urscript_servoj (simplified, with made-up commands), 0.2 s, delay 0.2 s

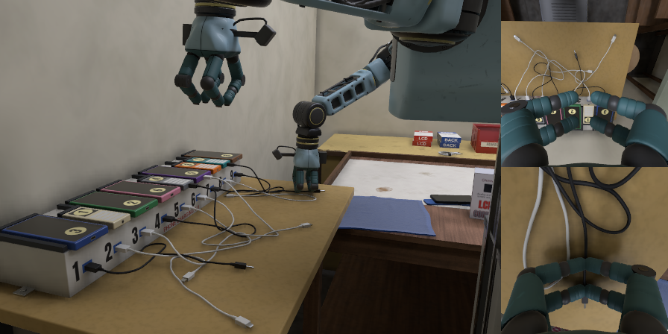R joints 41 75 -78 118 60 -64 116, 351 -304 842, 4 2 -100, 38 -93 0, 0, tips 19 -5 110, 19 6 110, -19 6 106, -19 -6 106. L joints 96 62 -80 130 98 -98 -21, 372 196 1127, 7 0 -100, -1 100 0, 13, tips 19 14 109, 19 -15 109, -19 -15 109, -19 15 109. Torso joints 780. Base. Camera 79 779 1199, 36 -90 -24, -93 -37 -1
right: servoj([0.7230, 1.3057, -1.3527, 2.0571, 1.0518, -1.1120, 2.0280])
right: rq_move(255)
right: set_thumb([0.019, -0.005, 0.110])
right: set_index([0.019, 0.006, 0.110])
right: set_middle([-0.019, 0.006, 0.106])
right: set_ring([-0.019, -0.006, 0.106])
left: servoj([1.6773, 1.0813, -1.3974, 2.2658, 1.7132, -1.7164, -0.3622])
left: rq_move(225)
left: set_thumb([0.019, 0.014, 0.109])
left: set_index([0.019, -0.015, 0.109])
left: set_middle([-0.019, -0.015, 0.109])
left: set_ring([-0.019, 0.015, 0.109])
set_torso([0.780])
set_base([0.000, 0.000, 0.0000])

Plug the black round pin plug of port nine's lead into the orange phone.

right: servoj([0.7422, 1.3405, -1.3313, 2.1046, 1.0839, -1.1472, 2.0268])
right: set_thumb([0.019, 0.009, 0.097])
right: set_index([0.019, -0.013, 0.091])
right: set_middle([-0.019, -0.006, 0.094])
right: set_ring([-0.019, 0.007, 0.094])
left: servoj([1.6783, 1.0824, -1.3964, 2.2688, 1.7148, -1.7170, -0.3601])
left: set_middle([-0.019, -0.014, 0.109])
